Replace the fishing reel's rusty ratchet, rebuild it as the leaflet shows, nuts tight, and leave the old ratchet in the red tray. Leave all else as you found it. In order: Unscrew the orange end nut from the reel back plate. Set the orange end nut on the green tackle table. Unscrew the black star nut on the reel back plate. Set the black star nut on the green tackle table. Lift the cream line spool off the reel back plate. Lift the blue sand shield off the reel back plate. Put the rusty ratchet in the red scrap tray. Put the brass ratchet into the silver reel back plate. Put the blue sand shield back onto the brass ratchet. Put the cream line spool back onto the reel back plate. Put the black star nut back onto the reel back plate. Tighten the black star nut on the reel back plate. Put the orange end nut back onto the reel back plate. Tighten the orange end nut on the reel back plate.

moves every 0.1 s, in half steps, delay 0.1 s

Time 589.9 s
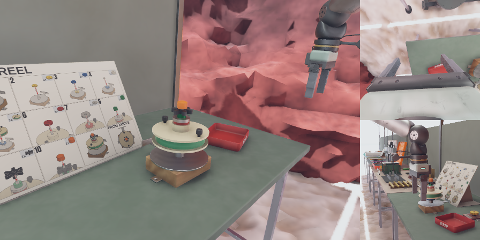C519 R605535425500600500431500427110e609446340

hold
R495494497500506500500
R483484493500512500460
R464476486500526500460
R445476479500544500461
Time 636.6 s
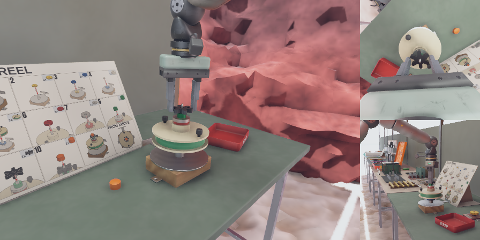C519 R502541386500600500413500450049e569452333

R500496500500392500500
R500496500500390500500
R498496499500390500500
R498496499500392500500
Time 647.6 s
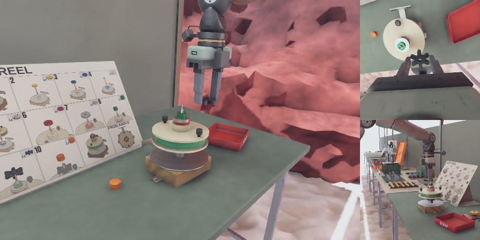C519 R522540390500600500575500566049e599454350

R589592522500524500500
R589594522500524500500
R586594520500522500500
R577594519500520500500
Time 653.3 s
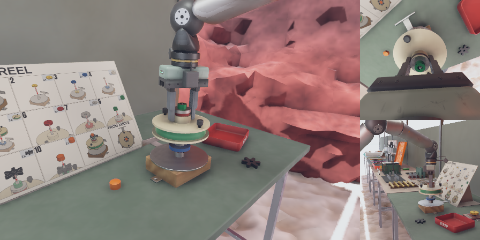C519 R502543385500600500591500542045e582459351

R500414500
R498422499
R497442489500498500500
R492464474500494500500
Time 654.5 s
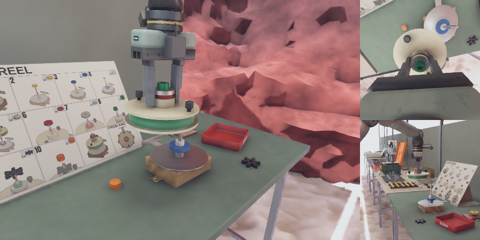C519 R490533352500600500577500563045e576453340

R479550437500486500500
R486550460499492502500
R492550482499496502500
R500552493
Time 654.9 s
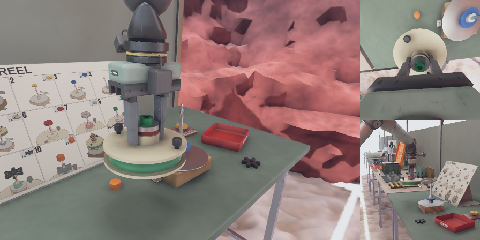C519 R486545340500600500571500570045e571456340

R499552497
R500550500
R500550500
R502550501
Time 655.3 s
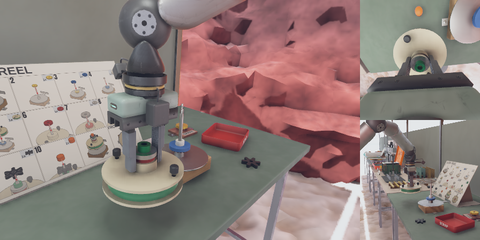C519 R486557339500600500571500570045e567460343

R502550501
R500550500
R500546500
R500536500
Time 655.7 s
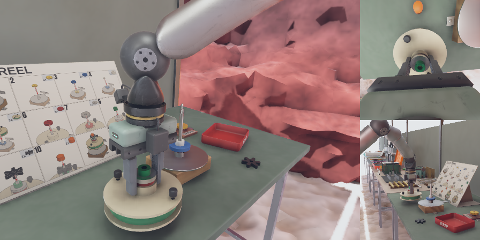C519 R486569339500600500571500570045e563464345

R500526500
R500516500
R500506500
hold
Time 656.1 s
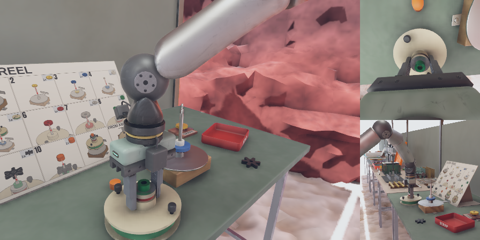C519 R486574339500600500571500570045e561467346

R500500500500500500500
hold
hold
R500502500500500500514
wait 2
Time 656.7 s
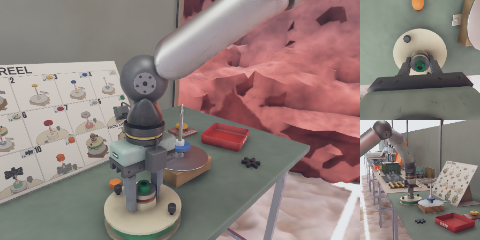C519 R486575339500600500571500570059e561467346

hold
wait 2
R500488500
R500474500
R502450501
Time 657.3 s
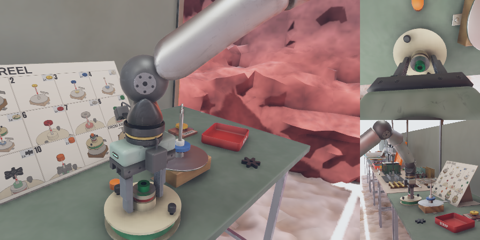C519 R486573339500600500571500570059e562465345

R501428503
R504408509503502502500
R506398522504504505510
R513394545508510509500
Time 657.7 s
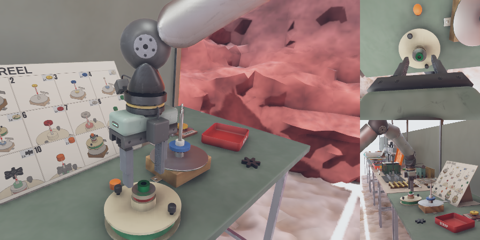C519 R486556341499600502572500570059e570457341

R521398568515514514500
R528414583520518517500
R531436594524520519500
R532462600527520518500e546472476
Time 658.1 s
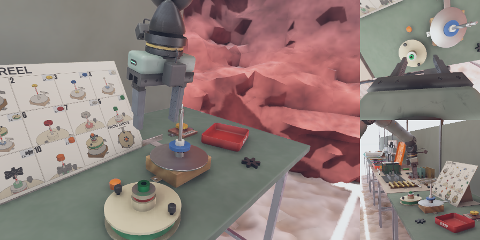C519 R491535357488598515580500561069e584446333

R531480599527520518500
R531496594526520515500
R529506586525518512500
R523528569520514509500
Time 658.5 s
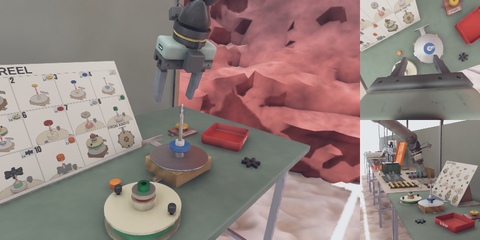C519 R498531378480591536588500548069e589442330

R517550547514510508500
R508570523
R502584508
R499590502
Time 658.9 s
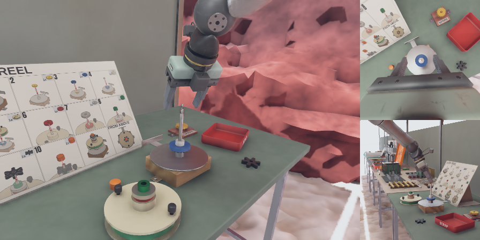C519 R501544387479587545591500542069e584446333

R501584498
R501572498
R500556500
R500536500
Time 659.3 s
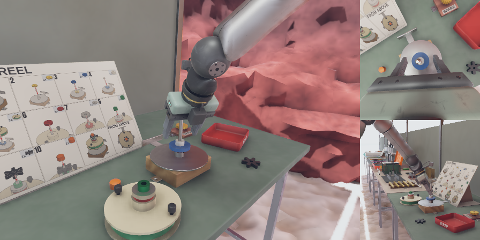C519 R501561387479587545591500542069e577451337

R500518500
R500508500
hold
hold
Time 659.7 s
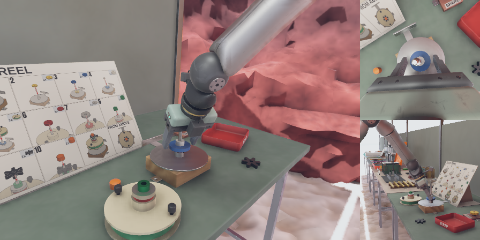C519 R501565387479587545590500543069e575452338

hold
R500498500502500501460
R500498500502500501460
R500500500500500500460
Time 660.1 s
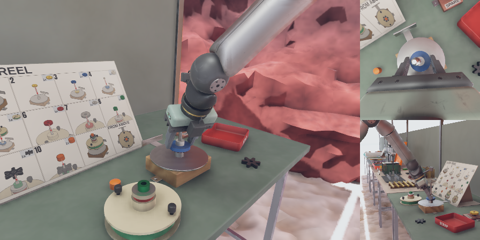C519 R501565387478586545590500543054e575452338

R500500500500500500490
R500494500500500500490
R500484500500500500490
R500464500
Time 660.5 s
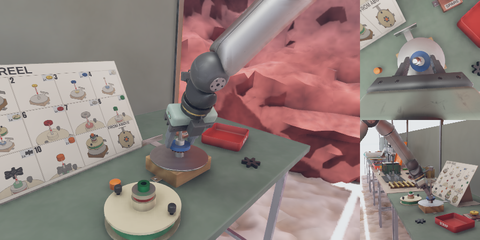C519 R501564387478586545591500542054e576451337

R500440500
R500424500
R501416498
R500414500e536478482
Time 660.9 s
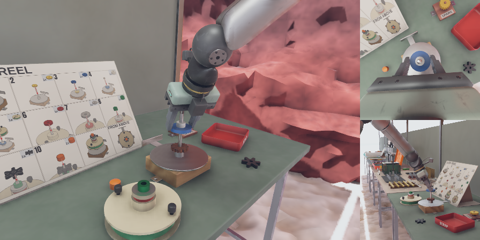C519 R501548387478586545590500543054e583446332

R500414500
R503426499
R506442497500502500500
R522466499501504498500
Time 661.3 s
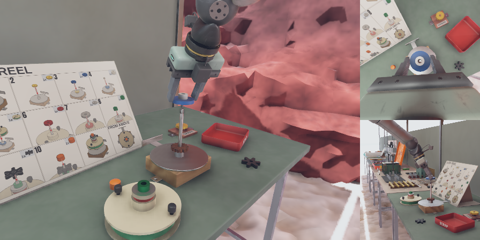C519 R502532386479586545591500542054e589441328

R541488496500506500500
R567514493500510500500
R586536487500512500500
R596548486498514499500
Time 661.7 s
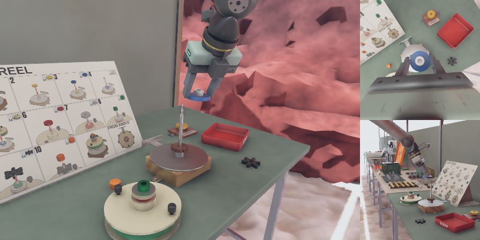C519 R516534385482586547593500536054e595437320

R600552487498514499500
R593552487500514500500
R579552488501512498500
R557552494499508497500
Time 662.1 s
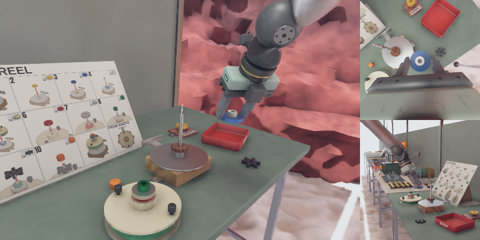C519 R536545382487586549597500526054e598434313

R534554497
R515554497500502500500
R504552498
R500552500
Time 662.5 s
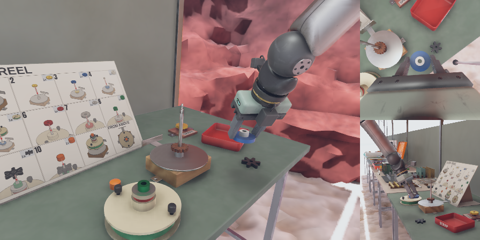C519 R541557381488587549597500524054e595437319

R500552500e479520544
R498552499
R500552500
R500552500
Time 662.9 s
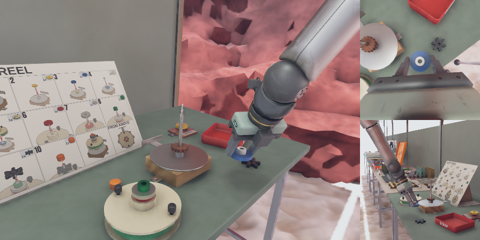C519 R541569381488587549597500524054e590442329

R500552500
R500548500
R500538500
R500526500
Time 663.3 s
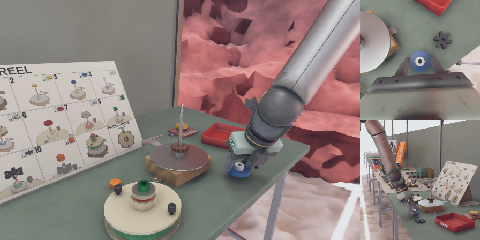C519 R541579381488587549597500524054e586448338

R500516500
R500508500
R500504500
hold
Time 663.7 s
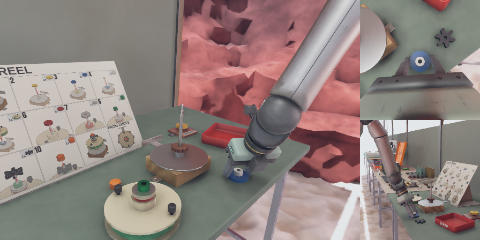C519 R541581381488587549597500524054e586449340

hold
R500502500500500500515
hold
hold
hold
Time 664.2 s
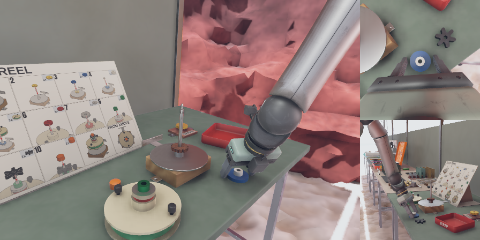C519 R541582381488587549597500524069e586450341

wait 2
R500490500
R500478500
R500458500
R496438500
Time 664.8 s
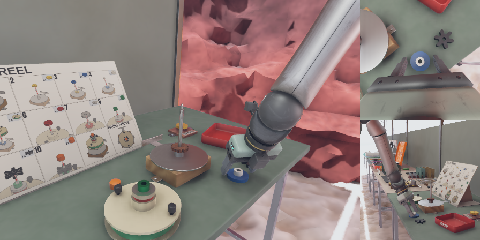C519 R541577381488587549597500524069e587446336

R483418502500498500500
R466406506500496500490e527464437
R444402509500492500500e528476456
R427402511498490499500e521486475
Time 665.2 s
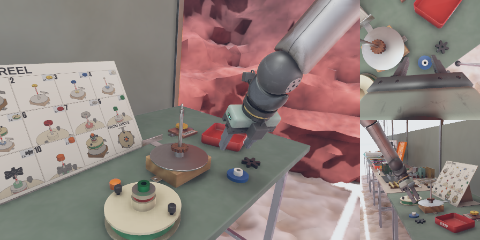C519 R533557383486586549596500527059e592438322

R413404510498488499500e511494493
R408408511500486500500
R410422512500486500500
R414438513500488500500
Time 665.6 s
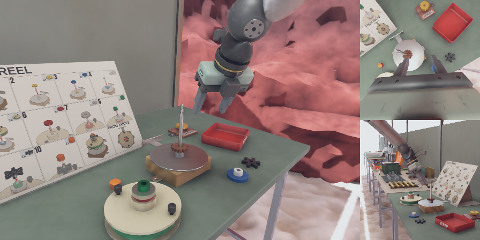C519 R513536385482587546593500537059e593438323

R429460510500490500500
R450482506500492500500
R472506505
R487526502502498501500
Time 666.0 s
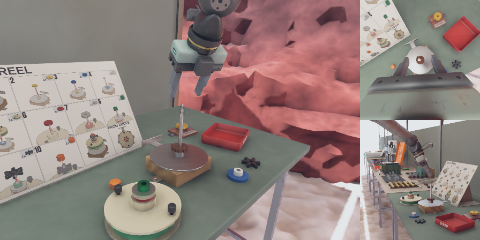C519 R502532387480587545591500542059e589442328

R497550501
R500568500
R499578502
R500580500
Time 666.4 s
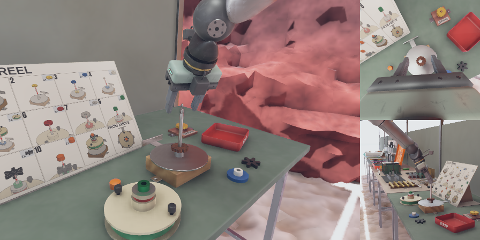C519 R501546387479587545591500542059e584445332

R501580498
R501576498
R500562500
R500546500
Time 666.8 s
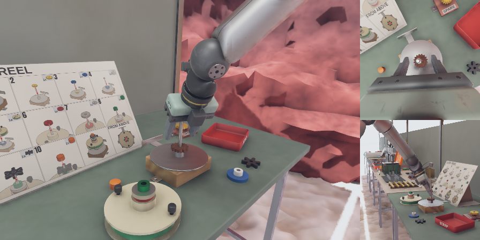C519 R501562387479587545591500542059e576450336

R500530500
R500516500
hold
R500500500
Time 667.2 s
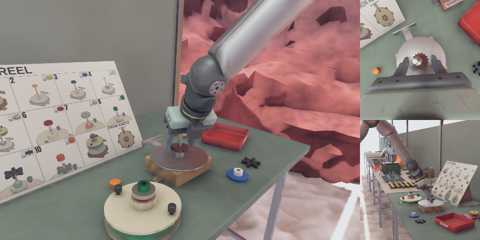C519 R501566387479587546591500542059e574452337

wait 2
R500500500500500500460
R500500500500500500460
R500500500500500500460
R500500500500500500490
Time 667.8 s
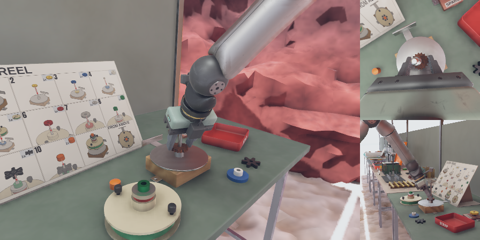C519 R501566387479587546591500542045e574452337

R500494500500500500490
R500486500500500500490
R500466500e523488497
R500442500
R500424500
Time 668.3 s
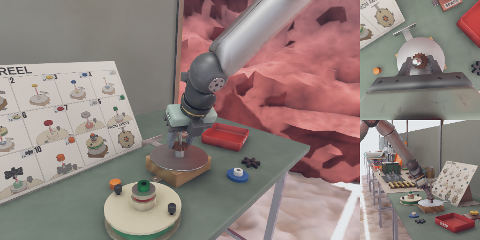C519 R501562387479587545591500542045e578450337

R501410498
R501406498
R501408498
R501416498
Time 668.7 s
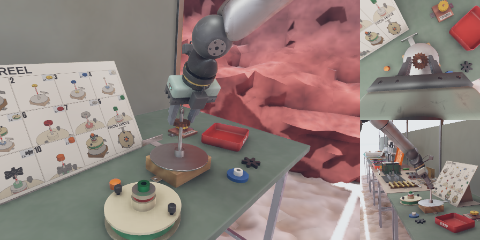C519 R501544387479587545591500542045e585444331

R501422498
R504440505
R512474516
R525492533500502500500
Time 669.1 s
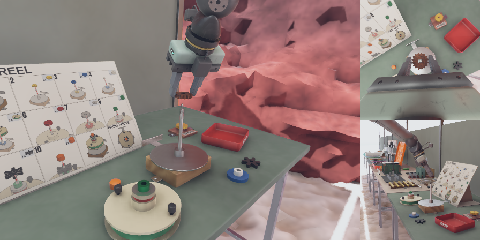C519 R502529388479586546591500542045e590441327

R536496546500504500500
R545498561500506500500
R554502571500506500500
R557506573500504500500
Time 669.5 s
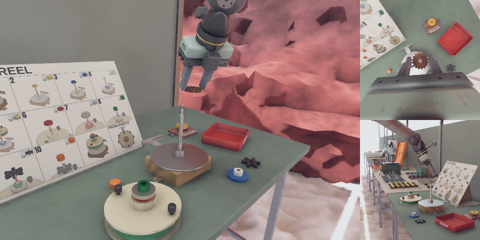C519 R510529399480587546592500539045e594442330

R558510575500504500500
R558526575500506500500
R559546574500506500500
R556566574500504500500e515532553
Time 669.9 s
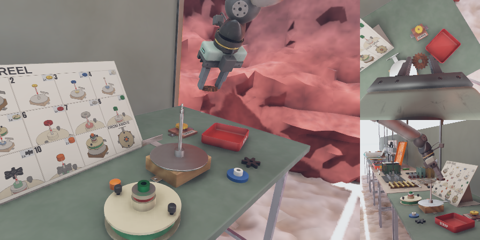C519 R523534416482587547593500536045e598445338

R556582574502504501500e511540560
R557594573502506501500
R553596568500506500500
R545596558
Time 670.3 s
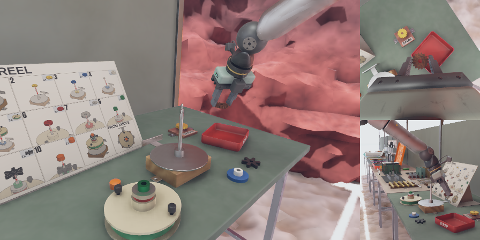C519 R536553432484587547595500532045e600455352

R535594543500502500500
R522586526502502501500
R509572512
R502552504
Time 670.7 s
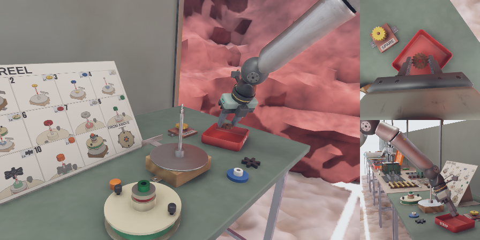C519 R543573441484587548595500530045e596464360

R500532500
R498518499
R501512498
R500508500
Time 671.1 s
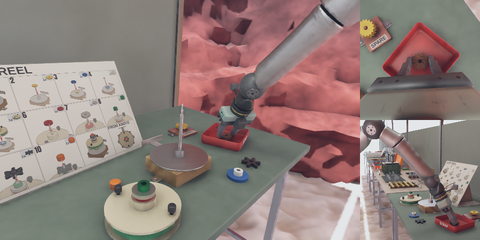C519 R543580441484586548595500530045e593467361

hold
hold
R500502500500500500515
hold
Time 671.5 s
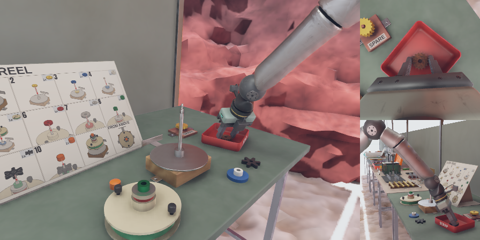C519 R543580441485586548595500530057e592467361

hold
hold
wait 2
R500488500
R500474500
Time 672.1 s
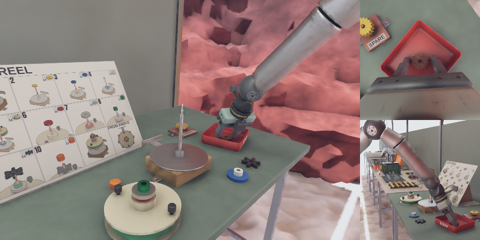C519 R543580441485586548595500530060e593467361

R500456500
R496442500
R483444506500498500500
R465460512498496499500
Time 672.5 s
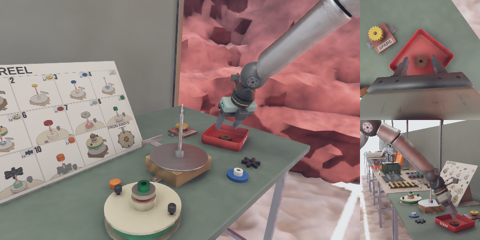C519 R541568441484586548595500531060e598463359

R442482520498494499500
R428494525500492500500
R413500530500490500500
R407500532500490500500
